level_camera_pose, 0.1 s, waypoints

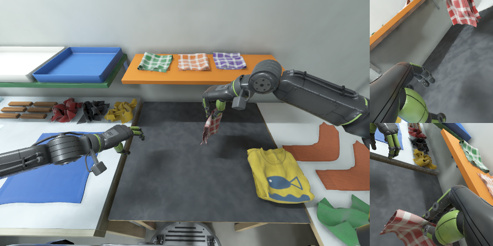R 91 377 374, -7 100 5, -82 -8 57, 0, tips 15 30 124, 24 45 124, 5 45 125, -10 43 56, -22 42 51. L -199 480 306, 19 95 24, -60 30 -74, 60, tips 15 -9 125, 23 -84 125, 6 -84 125, -10 -40 66, -22 -39 59. Base. Camera 610, 0 75 66, 100 0 0
R523594344493600505418492557000t500500500i500500500m500500500r500500500l500500500 L450620326519595524440530426060t500500500i500500500m500500500r500500500l500500500 B500500500

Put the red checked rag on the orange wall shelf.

R529588344494600506424492565000t502520494i497494497m500491495 Lr501500501
